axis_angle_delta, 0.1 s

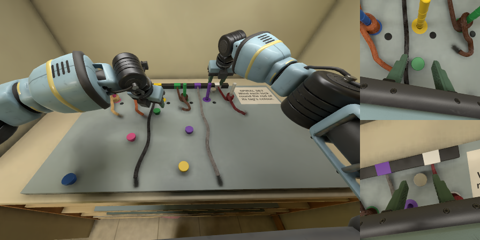R 778 -215 876, 36 -1 -93, -3 -100 0, 50. L 626 78 875, 47 -14 -87, -30 -95 -1, 50. Base. Head -3 47. Camera 226 -4 1198, 68 -4 -73, -5 -100 0

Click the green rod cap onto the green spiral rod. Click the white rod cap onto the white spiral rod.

right position: 0.0 0.1 -0.8; gripper: 4.7
left position: -0.1 0.0 -0.7; rotation: -0.05 0.89 0.46 0.1; gripper: 4.7
base: 0.0 0.0 0.0
head: -0.1 -0.1
